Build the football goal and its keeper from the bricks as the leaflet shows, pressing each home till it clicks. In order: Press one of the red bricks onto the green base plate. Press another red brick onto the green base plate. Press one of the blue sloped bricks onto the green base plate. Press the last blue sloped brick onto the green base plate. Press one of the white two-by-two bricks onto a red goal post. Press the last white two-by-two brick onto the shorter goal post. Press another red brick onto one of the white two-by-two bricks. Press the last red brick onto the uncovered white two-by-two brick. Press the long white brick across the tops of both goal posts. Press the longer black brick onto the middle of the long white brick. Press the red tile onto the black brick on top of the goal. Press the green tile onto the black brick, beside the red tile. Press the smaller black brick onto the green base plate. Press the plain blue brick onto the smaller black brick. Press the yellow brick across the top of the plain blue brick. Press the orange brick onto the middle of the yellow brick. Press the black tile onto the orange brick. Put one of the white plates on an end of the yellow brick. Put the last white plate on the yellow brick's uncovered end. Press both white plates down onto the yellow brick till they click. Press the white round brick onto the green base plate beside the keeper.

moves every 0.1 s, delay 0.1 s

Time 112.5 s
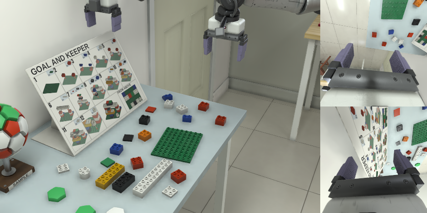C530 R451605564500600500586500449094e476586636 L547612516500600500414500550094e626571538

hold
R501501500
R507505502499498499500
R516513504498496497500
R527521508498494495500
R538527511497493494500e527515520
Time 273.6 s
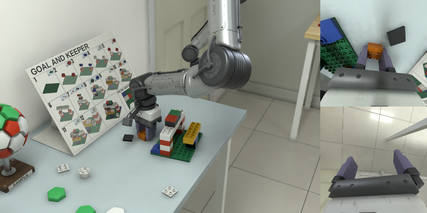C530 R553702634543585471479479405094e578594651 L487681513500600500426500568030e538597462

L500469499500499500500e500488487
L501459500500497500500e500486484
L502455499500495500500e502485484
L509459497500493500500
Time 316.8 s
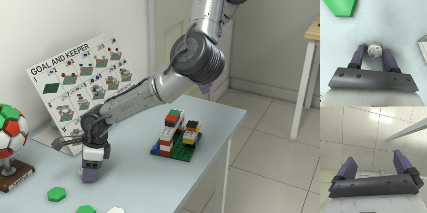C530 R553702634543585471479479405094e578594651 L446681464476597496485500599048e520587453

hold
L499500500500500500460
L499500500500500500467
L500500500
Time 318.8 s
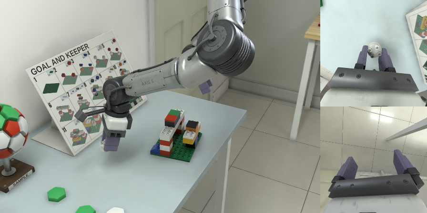C530 R553702634543585471479479405094e578594651 L463663475477597494473500596030e536577444

L543485527500494500500e521490495
L544486527500494500500
L544485527500494500500
L543485527500494499500
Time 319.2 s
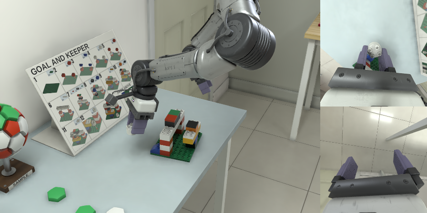C530 R553702634543585471479479405094e578595651 L482656486477597491464500593030e545572442

L543485527500494499500
L543485527500493500500
L543485527500493500500
L544485527500494500500
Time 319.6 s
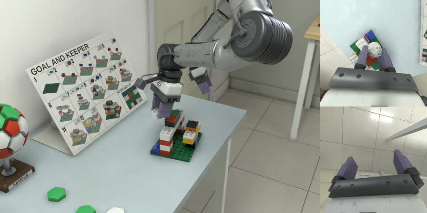C530 R553702634543585471479479405094e578594651 L501649498478597489455500589030e554571442

L543485527500494500500
L542487526501494500500e519504509
L540490525501493500500e519506511
L533500521500493500500
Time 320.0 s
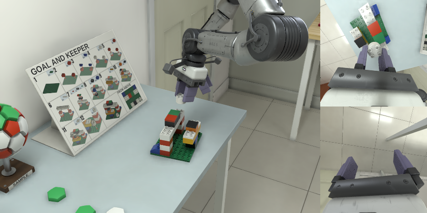C530 R553702634543585471479479405094e578595651 L519643509479597487447500585030e563572445

L525513516500494499500
L515529509500495499500
L507541504500495500500
L502547501500496500500
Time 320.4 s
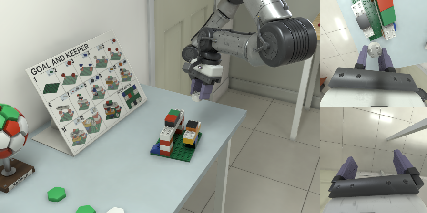C530 R553702634543585471479479405094e578594651 L530648516481597485439500579030e570577451

L501548500500497500500e499518515
L500544500500498500500e497517514
L500538500e497515513
L500527500
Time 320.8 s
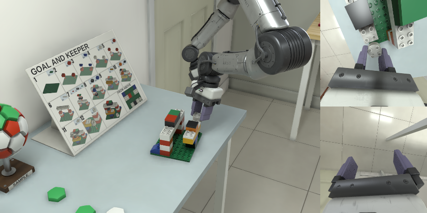C530 R553702634543585471479479405094e578594651 L531668516481597484435500576030e570585458

L500517500
L499508500
hold
hold
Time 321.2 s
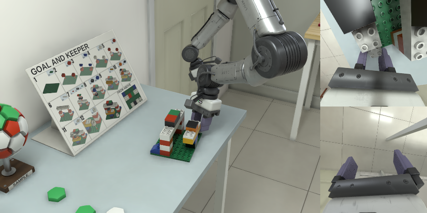C530 R553702634543585471479479405094e578594651 L531677516482597484435500576030e570588461

hold
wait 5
L500502499
L500503498
L500503498
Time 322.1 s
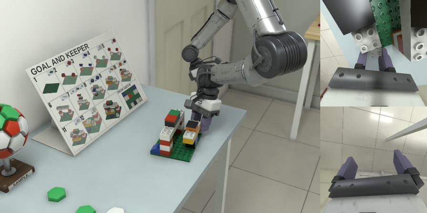C530 R553702634543585471479479405094e578594651 L531677516482597484435500576030e570588461

L499503499
L499504499
L500504500
L501505500500500499500
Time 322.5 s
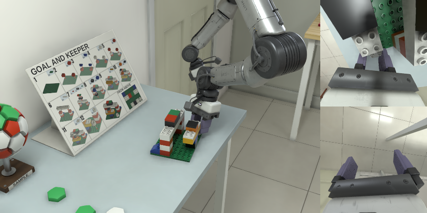C530 R553702634543585471479479405094e578594651 L531678515482597484435500576030e570588461

L500507500
L500509500
L500510500
L500509500
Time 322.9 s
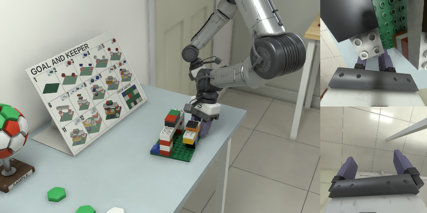C530 R553702634543585471479479405094e578594651 L531680515482597484435501576031e570589462

hold
hold
L500505500
L500501500501500499511
L500500500
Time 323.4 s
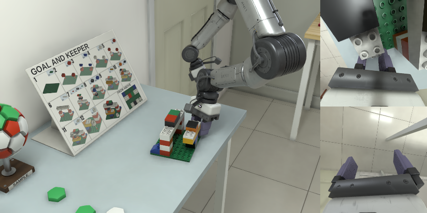C530 R553702634543585471479479405094e578595651 L531680515481597484435500576030e570589462

hold
hold
hold
hold
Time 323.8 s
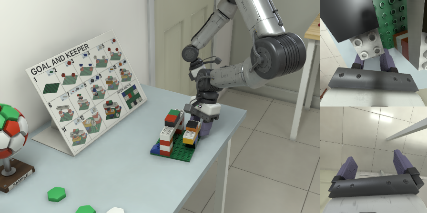C530 R553702634543585471479479405094e578594651 L531680515482597484435500576041e570589462

hold
L501496501
L501491501
L502483502
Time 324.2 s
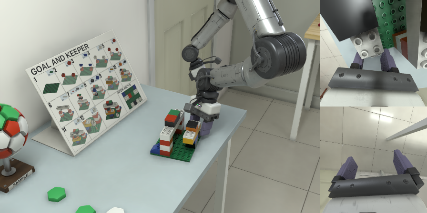C530 R553702634543585471479479405094e578594651 L531679515482597484435500576041e570589462

L504476503500500500538
L508468506e503489491
L511463509
L512461510
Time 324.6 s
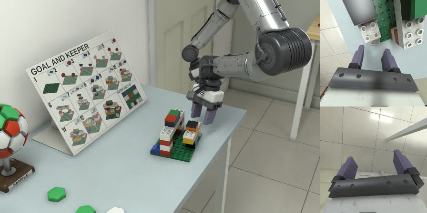C530 R553702634543585471479479405094e578594651 L533667517482597485435500576051e571585459

L513461511
L512464510
L510469509
L507478507
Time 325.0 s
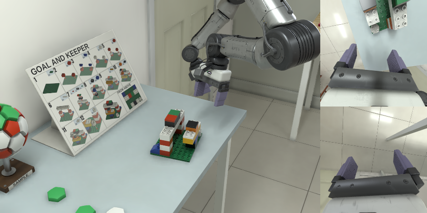C530 R553702634543585471479479405094e578594651 L538651522482597485435500576079e575580457

L504487504
L502494502
hold
hold
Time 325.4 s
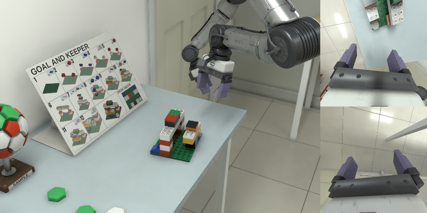C530 R553702634543585471479479405094e578594651 L540646523482597484435500576079e577579457

hold
hold
hold
hold
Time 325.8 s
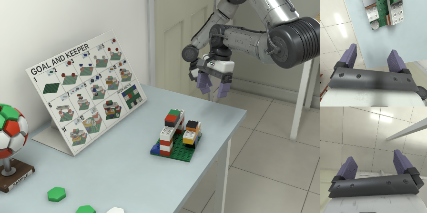C530 R553702634543585471479479405094e578594651 L540646523482597484435500576079e577579457

hold
hold
hold
hold
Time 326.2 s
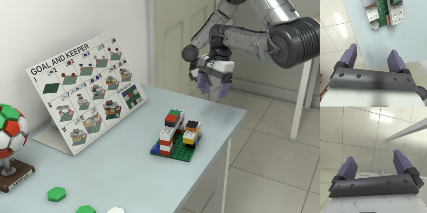C530 R553702634543585471479479405094e578594651 L540646523482597484435500576079e577579457

done
